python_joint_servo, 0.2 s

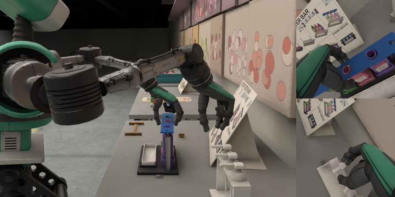R joints 91 77 -77 109 79 -65 23, 516 -315 1064, 0 0 -100, 98 21 0, 33, tips 15 23 124, 24 70 125, 6 71 125, -10 40 66, -21 39 59. L joints 100 35 -98 108 60 -64 60, 510 12 1001, 1 1 -100, -93 37 -1, 47, tips 15 -16 125, 23 -79 126, 7 -78 125, -10 -41 65, -21 -39 59. Torso joints 284. Base. Camera 69 -1091 1297, 31 93 -17, 95 -32 -1
right.servo_j([1.592, 1.346, -1.345, 1.910, 1.380, -1.128, 0.393])
right.gripper.move(0.033)
right.move_thumb(0.015, 0.023, 0.124)
right.move_index(0.024, 0.070, 0.125)
right.move_middle(0.006, 0.071, 0.125)
right.move_ring(-0.010, 0.040, 0.066)
right.move_little(-0.021, 0.039, 0.059)
left.servo_j([1.750, 0.610, -1.702, 1.886, 1.051, -1.109, 1.051])
left.gripper.move(0.047)
left.move_thumb(0.015, -0.016, 0.125)
left.move_index(0.023, -0.079, 0.126)
left.move_middle(0.007, -0.078, 0.125)
left.move_ring(-0.010, -0.041, 0.065)
left.move_little(-0.021, -0.039, 0.059)
torso.move(0.284)
base.move(0.000, 0.000, 0.000)

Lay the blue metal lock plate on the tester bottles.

right.servo_j([1.595, 1.347, -1.343, 1.910, 1.382, -1.131, 0.393])
right.move_thumb(0.015, 0.022, 0.124)
right.move_ring(-0.010, 0.041, 0.066)
right.move_little(-0.021, 0.039, 0.060)
left.servo_j([1.771, 0.613, -1.711, 1.876, 1.090, -1.088, 1.021])
left.gripper.move(0.048)
left.move_index(0.023, -0.078, 0.126)
left.move_middle(0.007, -0.078, 0.126)
left.move_ring(-0.010, -0.040, 0.065)
left.move_little(-0.021, -0.040, 0.059)
torso.move(0.283)
